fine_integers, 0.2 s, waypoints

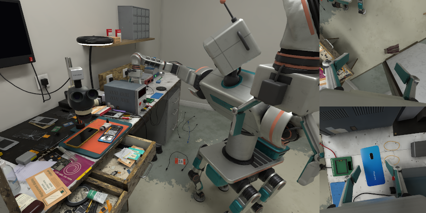R 519 -685 148, 17 20 -97, 77 -64 0, 85. L 568 437 414, 0 0 -100, 0 100 0, 144. Camera 894 608 654, -39 -82 -43, -91 41 3
51918,-68546,14809,-27221,-12831,-3636,8549,56849,43659,41386,-10,31411,-1,14400

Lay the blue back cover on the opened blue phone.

51823,-68580,14141,-27219,-12826,-3618,8431,56861,43651,41375,-9,31412,1,14400
